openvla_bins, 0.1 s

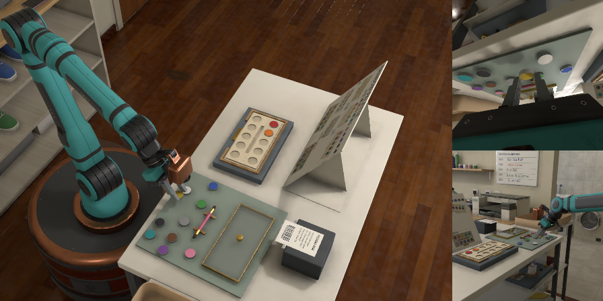R -141 125 1574, 47 77 43, 53 -63 56, 28. Camera 1328, 0 -65 -76

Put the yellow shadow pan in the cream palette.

142 118 133 128 123 123 48
